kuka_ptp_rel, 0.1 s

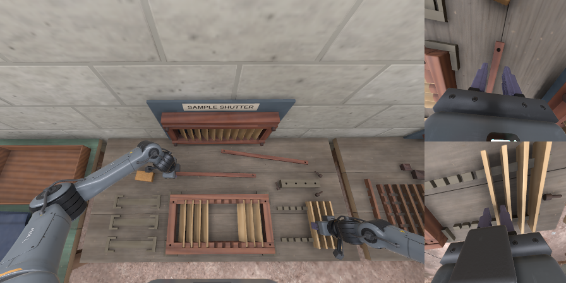R joints 22 83 -95 104 -18 -19 96, 141 -483 64, 0 0 -100, 1 -100 0, 23. L joints 37 34 -73 81 -64 -38 30, 393 196 56, 0 0 -100, 100 -1 0, 34. Torso joints 635. Base. Head 0 69. Camera 216 0 943, 36 0 -93, 0 -100 0

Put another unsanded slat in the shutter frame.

R: PTP_REL {A1 -0.42, A2 -1.00, A3 0.03, A4 -1.23, A5 0.38, A6 0.23, A7 -0.04}
L: PTP_REL {A1 -0.06, A2 0.03, A3 -0.02, A4 0.07, A5 0.01, A6 -0.02, A7 0.04}
